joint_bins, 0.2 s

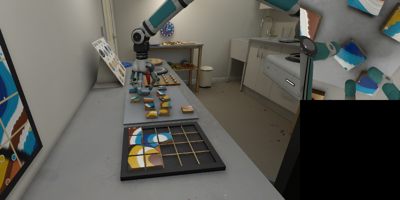R joints 10 52 75 0 53 2, 699 -114 50, 0 0 -100, 98 -21 0, 57, tips 0 -36 147, 113 -37 129, 21 29 147, -21 30 147, -110 -36 132. Torso joints 710. Camera 451 714 364, 23 -88 -41, -97 -24 -4

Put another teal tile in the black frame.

128 130 128 128 124 127 91 128 128 128 128 128 128 128 128 128 128 128 128 128 128 128 128
